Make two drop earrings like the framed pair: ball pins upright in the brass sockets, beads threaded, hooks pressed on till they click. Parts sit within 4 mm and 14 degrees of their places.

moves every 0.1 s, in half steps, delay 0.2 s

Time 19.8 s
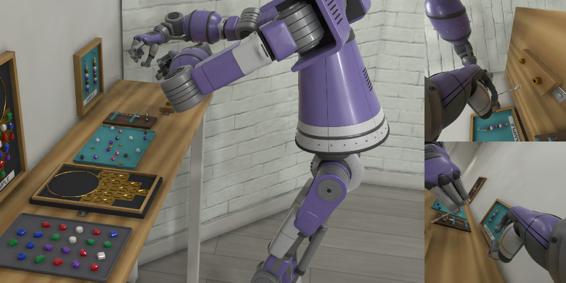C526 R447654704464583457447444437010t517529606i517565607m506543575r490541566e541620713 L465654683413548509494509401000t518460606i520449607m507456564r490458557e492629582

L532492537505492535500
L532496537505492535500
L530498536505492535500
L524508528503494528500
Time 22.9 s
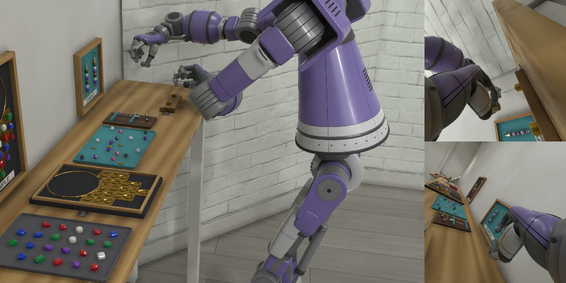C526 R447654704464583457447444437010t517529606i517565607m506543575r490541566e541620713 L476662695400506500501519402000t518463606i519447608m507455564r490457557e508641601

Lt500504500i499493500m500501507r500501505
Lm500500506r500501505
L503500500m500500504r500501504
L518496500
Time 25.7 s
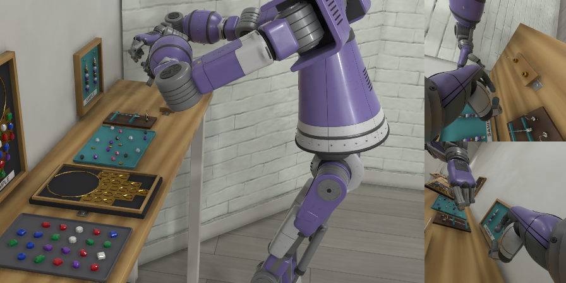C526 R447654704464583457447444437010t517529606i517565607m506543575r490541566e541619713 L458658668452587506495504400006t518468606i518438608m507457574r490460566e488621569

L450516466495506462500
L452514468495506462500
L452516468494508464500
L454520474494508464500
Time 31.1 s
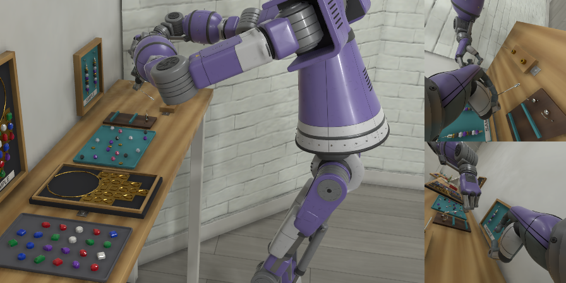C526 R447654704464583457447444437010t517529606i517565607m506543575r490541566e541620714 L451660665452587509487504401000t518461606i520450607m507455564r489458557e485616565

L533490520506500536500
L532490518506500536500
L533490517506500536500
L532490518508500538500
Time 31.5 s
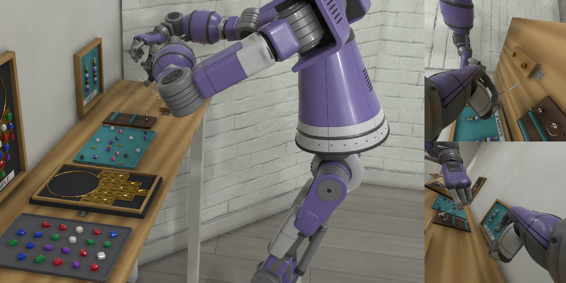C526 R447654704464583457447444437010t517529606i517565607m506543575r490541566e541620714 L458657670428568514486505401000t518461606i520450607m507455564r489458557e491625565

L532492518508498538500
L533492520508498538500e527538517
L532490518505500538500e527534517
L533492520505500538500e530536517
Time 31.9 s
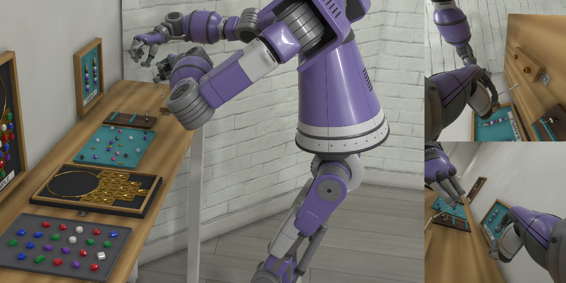C526 R447654704464583457447444437010t517529606i517565607m506543575r490541566e541620714 L464654673415550516485507401000t518461606i520450607m507455564r489458557e495632567

L530494517506498536500e531536516
L528498516506500536500
L523506514507500529500
L515518510505500519500
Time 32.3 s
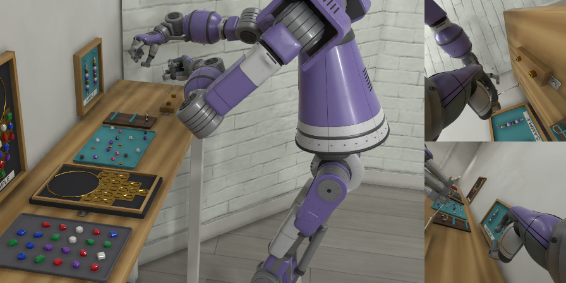C526 R447654704464583457447444437010t517529606i517565607m506543575r490541566e541620713 L470652677405525517484507402000t518461606i520450607m507455564r489458557e501640571

L509526505
L504526501
L502516501
L500508500499500502500
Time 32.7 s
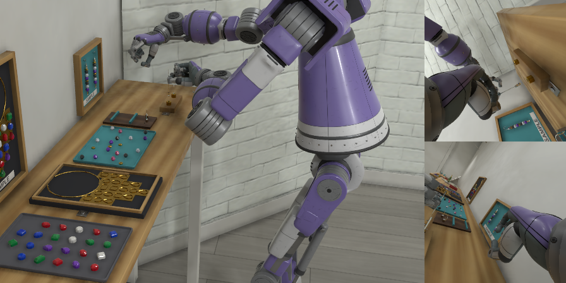C526 R447654704464583457447444437010t517529606i517565607m506543575r490541566e541620713 L473655679402513518483507402000t518461606i520450607m507455564r489458557e506645572

hold
L500500500500500500500
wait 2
L501504498500500503500
L503510497499500504500
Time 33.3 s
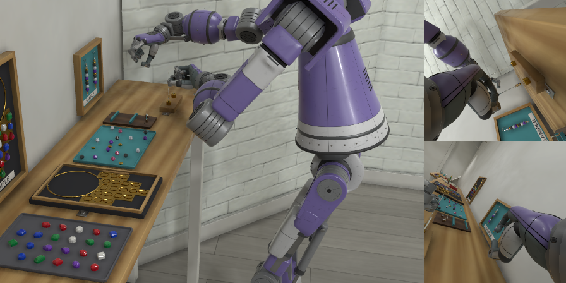C526 R447654704464583457447444437010t517529606i517565607m506543575r490541566e541620713 L473657679402512518483507402000t518461606i520450607m507455564r489458557e507645572

L503514497
L500514500499500502500
L500514500
L500512500
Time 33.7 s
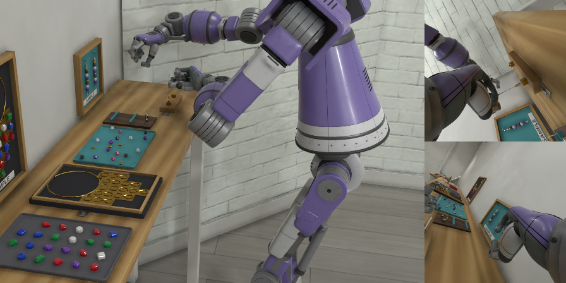C526 R447654704464583457447444437010t517529606i517565607m506543575r490541566e541620713 L473659678402511518483506402000t518461606i520450607m507455564r489458557e508646572

L500514500
L500514500
hold
L500504500
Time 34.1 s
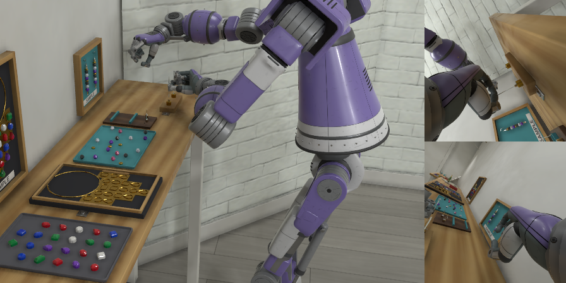C526 R447654704464583457447444437010t517529606i517565607m506543575r490541566e541620713 L473662678402510518483506402000t518461606i520450607m507455564r489458557e509647572

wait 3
Rt500501500 Lt500498499i500502499
Rt501503499i501497499m500500499r500500499 Lt499500500i500501500
Rt500501500i500499500m500500499r500499500 Lt500501500i500499500
Rt500503499i500497499m500500499r500500499 Lt500502500i500498500
Rt500505498i500496498m500500497r500500497 Lt501503500i500497500
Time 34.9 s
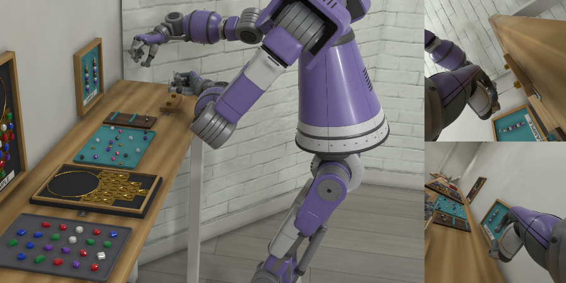C526 R447654704464583457447444437008t518531606i518564607m506543574r490540565e541620713 L473662678402510518483506402000t517461606i520450608m507455564r489458557e510647572

Rt500499500i500500501m500500501r500500501 Lt500507501i499491500m500501503r500501503
Rt500498501 Lt500509500i498489500m500500506r500501505
Rr500500502 Lt500506500m500501507r501501505
Lt500502500m499500506r501501505
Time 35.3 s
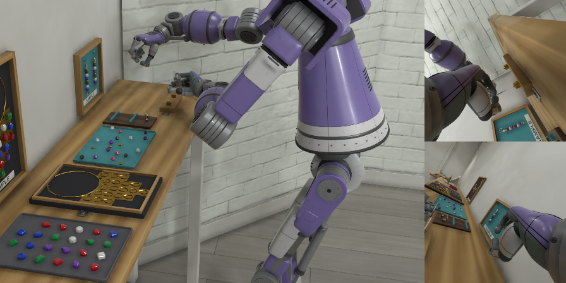C526 R447654704464583457447444437005t517533605i518563607m506543573r490540565e541620713 L473662678402510518483506402002t517466606i519443608m507456566r489458559e510647572

Lm499500504r500501504
R502490504497502503500 L511498499
R508472512492508506500 L528496495m500500502r500500502e504504498
R514456517488512511500 L545488493e508506496
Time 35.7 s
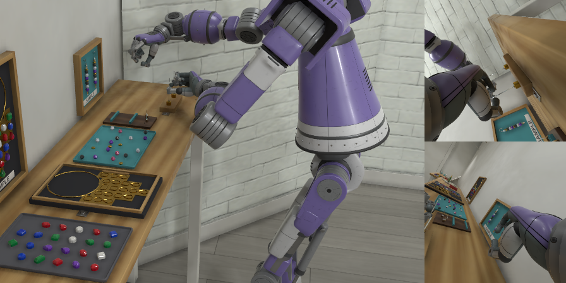C526 R447654704464583457447444437008t517531606i518564608m506543574r490540566e541620713 L473662678402510518483506402009t517470606i518437608m506456573r490460565e510647572

R519452518486512514500 L552474491e509506495
R513460513488508511500 L554462488
R506482505493504505500 L548456480501498498500
L527462471504494493500
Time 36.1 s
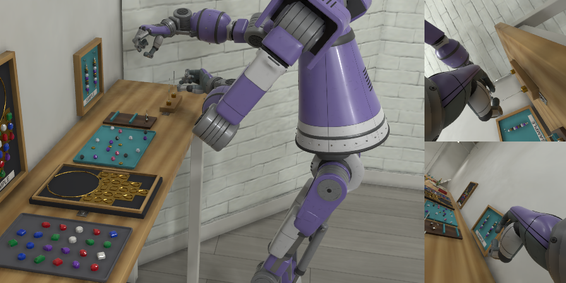C526 R450645708454576453447435446008t517531606i518564608m506543574r490540566e549624718 L483658677402510518483506402009t517470606i518437608m506457574r490460566e511648571

L499478457508486481500
L477496447512482473500
L463504441513480472500e502494460
L459508440513480472500e498490459
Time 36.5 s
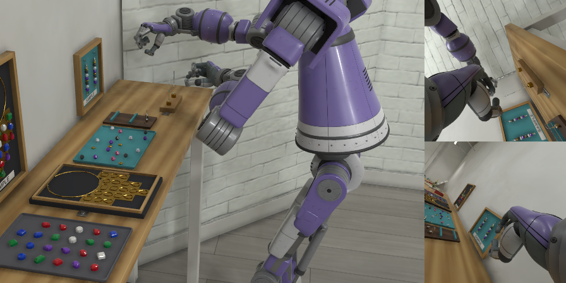C526 R450644708453574453447433448008t517531606i518564608m506543574r490540566e551625718 L486653668403522511492512401009t517470606i518437608m506457574r490460566e514649566

L457508439514480470500e499488457
L457508439513480469500e500488456
L457508439512480471500e499484457
L457510436512478471500e497482456
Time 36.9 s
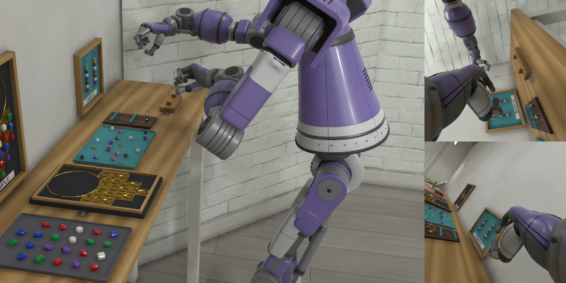C526 R450644708453574452447433448008t517531606i518564608m506543574r490540566e550625718 L477655654409542500510522403009t517470606i518437608m506457574r490460566e513647557

L457508436513480472500e496478455
L457508436514480470500e496476455
L456508437514480470500e496472455
L456508437512480471500
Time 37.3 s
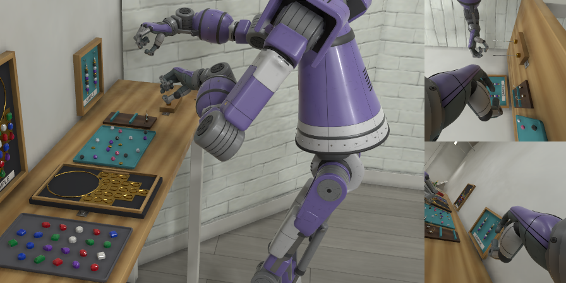C526 R450644708453574452447433448008t517531606i518564608m506543574r490540566e550625718 L470657642419558493527526407009t517470606i518437608m506457574r490460566e513644549

L456510437512480471500
L456510437512480471500
L454508436513480472500
L456508434514480470500
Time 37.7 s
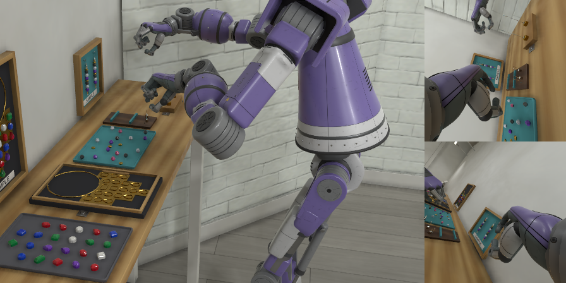C526 R450644708453574453447433448008t517531606i518564608m506543574r490540566e550625718 L460660627438577488548526416009t517470606i518437608m506457574r490460566e512635537

L454510433513480469500
L456512437512480471500
L454512436512480471500e494456466
L454510433514480470500
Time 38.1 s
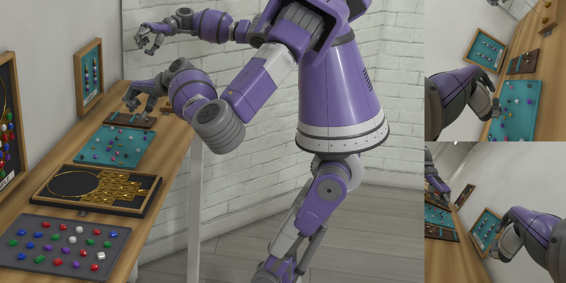C526 R450644708453574453447433448008t517531606i518564608m506543574r490540566e550625718 L451663613458590489565521427009t517470606i518437608m506457574r490460566e511627529

L454510433514480470500
L456512434513480469500
L454510433512480471500
L455514439513482472500
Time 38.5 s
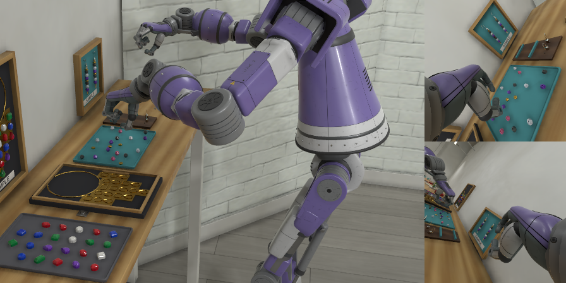C526 R450644708453574453447433448008t517531606i518564608m506543574r490540566e550625718 L443665601477597493577513437009t517470606i518437608m506457574r490460566e511621524

L457520446512482473500
L462526461508486481500
L468532476
L478530489
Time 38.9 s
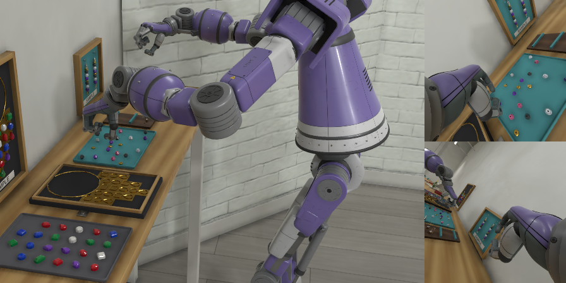C526 R450644708453574453447433448008t517531606i518564608m506543574r490540566e550625718 L435669589498600499586502449009t517470606i518437608m506457574r490460566e509616523

hold
hold
hold
hold
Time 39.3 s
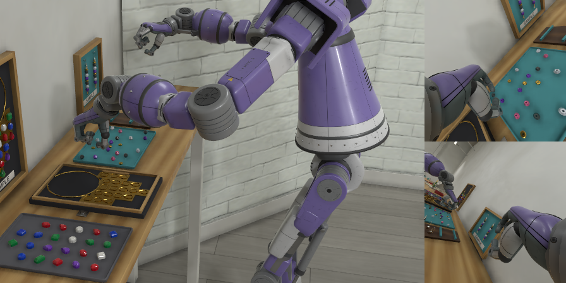C526 R450644708453574453447433448008t517531606i518564608m506543574r490540566e550625718 L431673587500600500587500450009t517470606i518437608m506457574r490460566e508618525

hold
L500520500
L502536501
L500542503
L499534502
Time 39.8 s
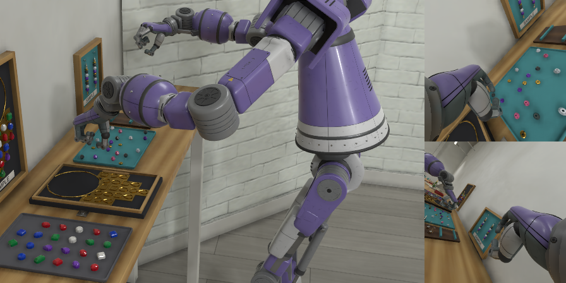C526 R450644708453574453447433448008t517531606i518564608m506543574r490540566e550625718 L431675587499600500587501450009t517470606i518437608m506457574r490460566e508619525

L500526500
L500516500
L500508500
hold
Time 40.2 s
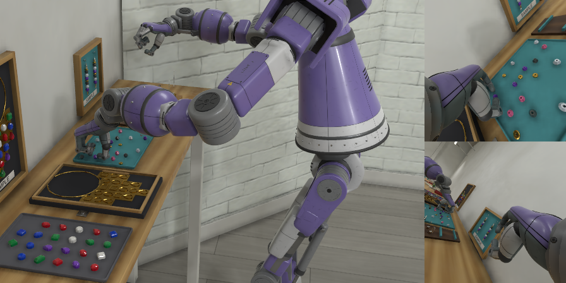C526 R450644708453574453447433448008t517531606i518564608m506543574r490540566e550625718 L431682587500600500587500450009t517470606i518437608m506457574r490460566e509622527

hold
Lt500495500i500504500
hold
Li500504500
Li500504500
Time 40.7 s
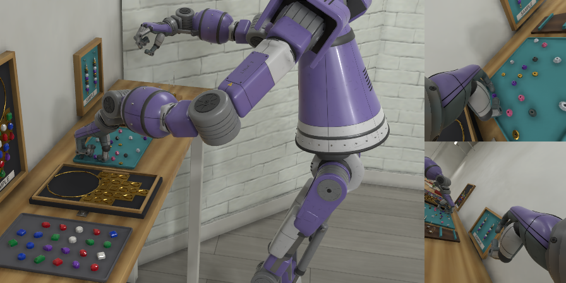C526 R450644708453574453447433448008t517531606i518564608m506543574r490540566e550625718 L431683587499600500587501450004t517467606i518439607m506457574r490460566e509622527

Lt500499500i500504500
Lt500503500i500500501
Lt500501499i500501499m500500499r500500499
Lm500500497r500500497
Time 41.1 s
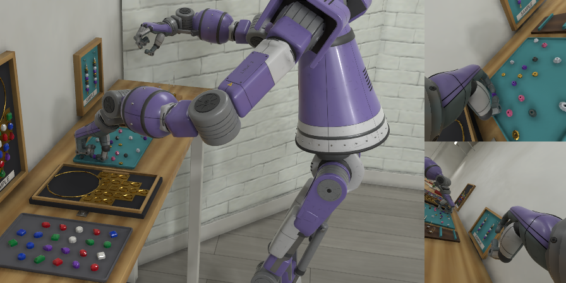C526 R450644708453574453447433448008t517531606i518564608m506543574r490540566e550625718 L431683587499600500587501450002t517465607i518441608m506457574r490460566e509622527

L500494500t500498499i500502499
L500476503m500500497r500500497
L507462516m500500497r500499498
L516462537500498500500r500499498
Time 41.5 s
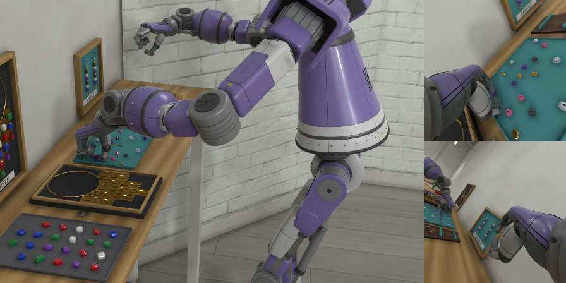C526 R450644708453574452447433448008t517531606i518564608m506543574r490540566e550625718 L431682587500600500587500450002t517466606i518442607m506457571r490460563e509622527

L526468563500496500500i500502500
L535468583500496500500t500498500r500500499
L540468596500496500500m500500499
L540468596500494500500
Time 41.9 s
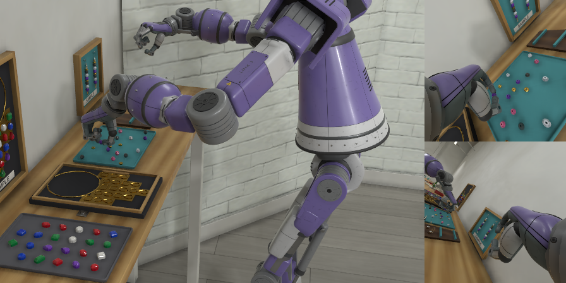C526 R450644708453574453447433448008t517531606i518564608m506543574r490540566e550625718 L435674597499600500588501452002t517466606i518442607m506457569r490459561e508622528

L540466599i500502499e473522558
L542466597500496500500
L542468597500496500500
L540470596500494497500
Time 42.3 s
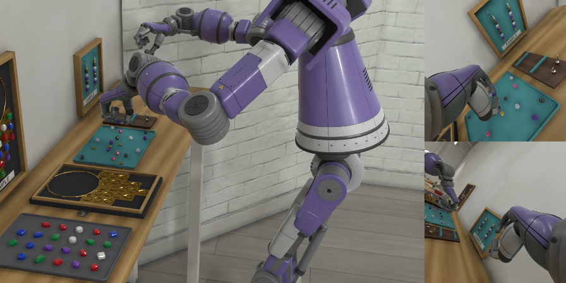C526 R450644708453574453447433448008t517531606i518564608m506543574r490540566e550625718 L444667617499600500589501455001t517466606i518443608m506457568r490459561e503628538

L542466600
L540468596500496500500
L541470594499496502500
L541468594500494500500
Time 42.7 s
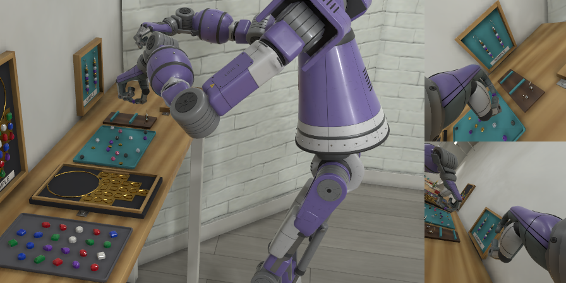C526 R450644708453574453447433448008t517531606i518564608m506543574r490540566e550625718 L453660638500600500591500458001t517466606i518443608m506457568r490459561e498632555

L542466597500494500500e485494599
L540468596500496500500e489488598
L540470596500496500500e495482597
L542474600500496500500e492468594
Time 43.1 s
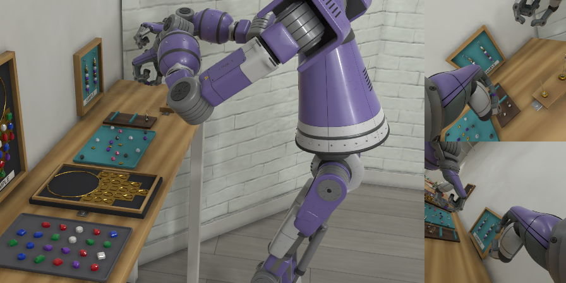C526 R450644708453574453447433448008t517531606i518564608m506543574r490540566e550625718 L461654658500600500592500462001t517466606i518443608m506457568r490459561e495633576

L540482596502496501500e498466590
L542492597500496500500e513476591
L540498593e524482587
L537504583e518474572
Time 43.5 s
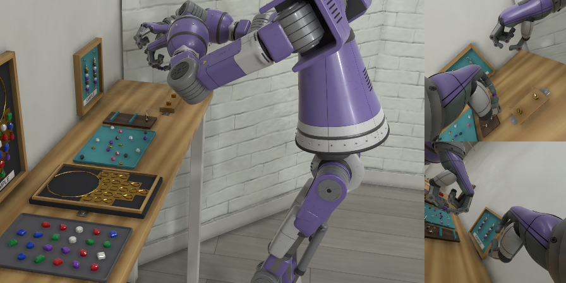C526 R450644708453574453447433448008t517531606i518564608m506543574r490540566e550625718 L471649681500600500594500465001t517466606i518443608m506457568r490459561e495626601

L527512561502500501500e506470546
L514524533e495476519
L504524511e494490501
Le497498497
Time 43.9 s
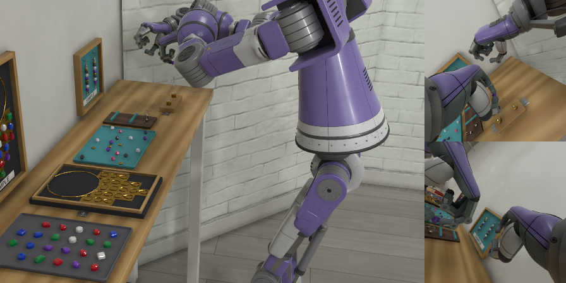C526 R450644708453574453447433448008t517531606i518564608m506543574r490540566e550625718 L477651694499600500594500466001t517466606i518443608m506457568r490459561e497622612

L498502499
hold
hold
L500500500
hold
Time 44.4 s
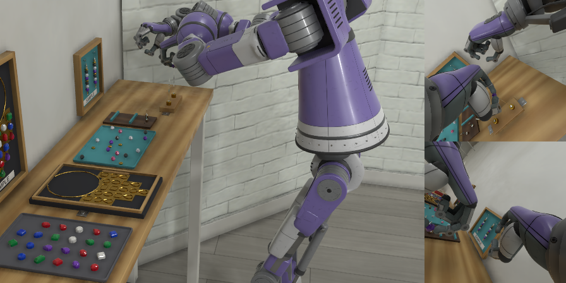C526 R450644708453574453447433448008t517531606i518564608m506543574r490540566e550625718 L477653695499600500594501466001t517466606i518443608m506457568r490459561e496621612

hold
L502504501e497496500
L503506503e494492501
L502510501e496490499
L502514501t501497498e497494497
L500518500e500500497
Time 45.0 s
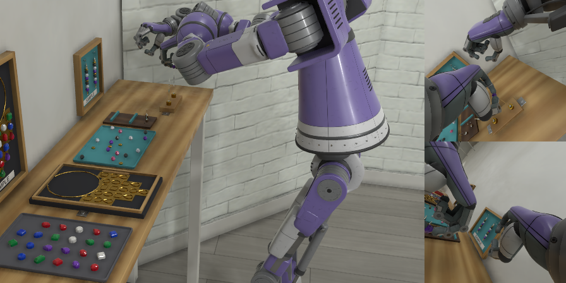C526 R450644708453574453447433448008t517531606i518564608m506543574r490540566e550625718 L477654695499600500594501466001t517466606i518443608m506457568r490459561e496619612

L501526498e503510497
L500538500e505516497
L500552500e509522495
L500552500e511522496
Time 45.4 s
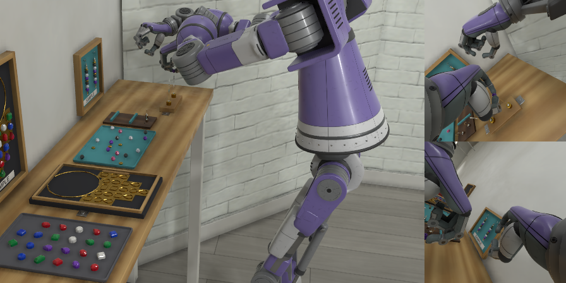C526 R450644708453574452447433448008t517531606i518564608m506543574r490540566e550625718 L478658695499600500594501466000t518465606i518443608m506457568r490459561e496620611

L500546500e511518496
L500530500e507510498
hold
Lt500498500
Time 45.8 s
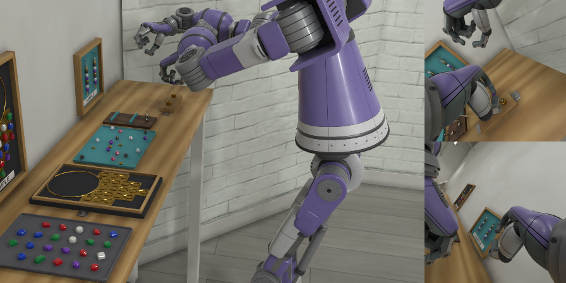C526 R450644708453574453447433448008t517531606i518564608m506543574r490540566e550625718 L477669695500600500594500466000t518465606i518443608m506457568r490459561e498624610

hold
Lt500499500
L500500500i500501500
Lt500500499i500499500
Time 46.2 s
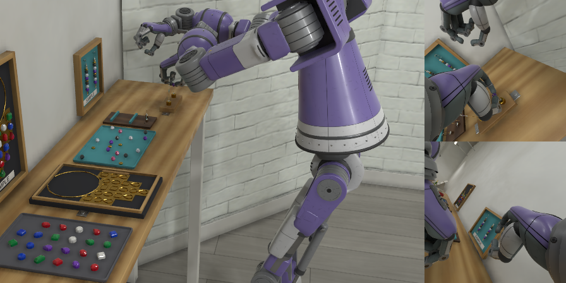C526 R450644708453574453447433448008t517531606i518564608m506543574r490540566e550625718 L477669695500600500594501466000t518465606i518443608m506457568r490459561e498624610

Lt500501499i500498500
Lt500502500i500498500
Lt500503501i499497500
Lt500503500i499496500m500500502r500500501
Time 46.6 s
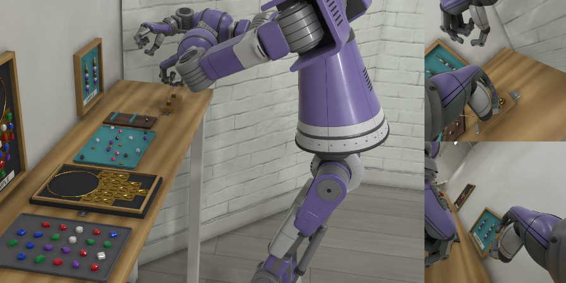C526 R450644708453574453447433448008t517531606i518564608m506543574r490540566e550625718 L477669695499600500594501466002t518466606i518441608m506457568r490459561e498624610

Lt500502500m500500504r500501503
Lm500500505r500501504
Li500499500
L500496500m500500502r500500502
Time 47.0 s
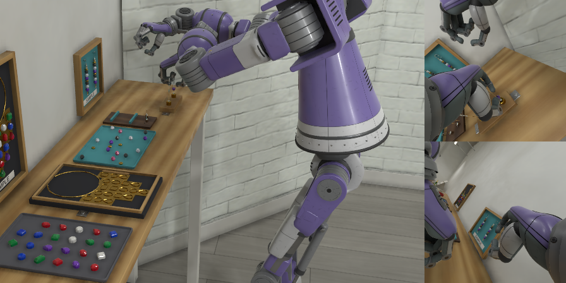C526 R450644708453574453447433448008t517531606i518564608m506543574r490540566e550625718 L477669695499600500594501466007t518469606i518437608m506457571r490460563e498624610

L500474500
L500448500m500500501r500500501
L500424500
L497414495
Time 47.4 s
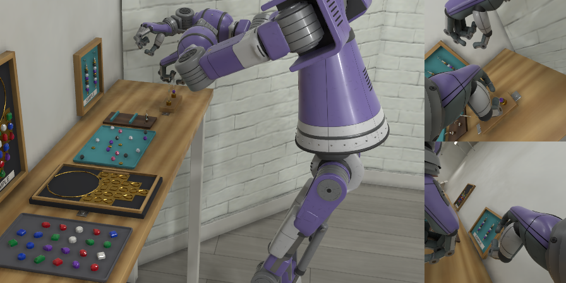C526 R450644708453574453447433448008t517531606i518564608m506543574r490540566e550625718 L477664695499600500594501466008t518469606i518436608m506457573r490460565e497623611

L480436468500504500500e471474473
L462464437500508500500e460486435
L450484414498510499500
L446494408498512499500
